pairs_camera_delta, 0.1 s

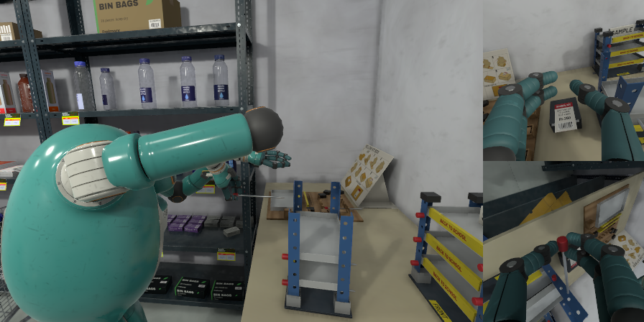R -20 119 969, 38 65 65, 19 -75 64, 7, tips 0 -14 145, 12 12 146, -12 8 147. L 172 6 1031, 97 19 -15, -21 41 -88, 16, tips 0 17 145, 12 -16 147, -12 -16 146. Base. Camera 539, -3 -98 -21

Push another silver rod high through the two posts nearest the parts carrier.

R: position x=+0 y=+0 z=+0 grip=-7 thumb thumb_x=+0 thumb_y=+11 thumb_z=-4 index index_x=+0 index_y=-10 index_z=-4 middle middle_x=+0 middle_y=-8 middle_z=-3 | L: position x=+53 y=+12 z=-36 rotation rx=-0.6 ry=-4.1 rz=+15.0 grip=-1 thumb thumb_x=+0 thumb_y=+0 thumb_z=+0 index index_x=+0 index_y=+0 index_z=+0 middle middle_x=+0 middle_y=+0 middle_z=+0 | base forward=+0 left=+0 turn_left=+0.0
